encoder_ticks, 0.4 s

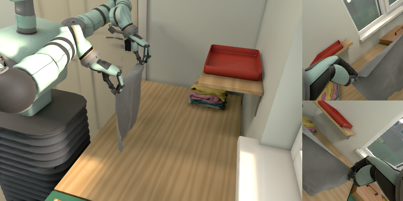R joints 100 57 -63 137 105 -116 138, 405 -65 322, 9 7 -99, 99 5 9, 0, tips 14 39 102, 18 47 105, 3 46 104. L joints 82 94 -52 144 96 -77 104, 406 187 322, 8 -25 -97, -100 4 -9, 0, tips 9 -38 103, 15 -46 105, 3 -46 104. Torso joints 230. Base. Camera 727 -720 723, -25 82 -52, 95 30 2
3187,2693,1335,3605,3246,728,3614,0,14,39,102,18,47,105,3,46,104,2977,3115,1460,3688,3138,1167,3234,0,9,-38,103,15,-46,105,3,-46,104,230,0,0,2048

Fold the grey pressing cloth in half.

3156,2690,1349,3559,3207,747,3550,0,15,51,96,17,37,100,4,43,103,2970,3079,1451,3639,3118,1164,3210,0,14,-52,96,17,-33,100,3,-42,102,230,0,0,2048
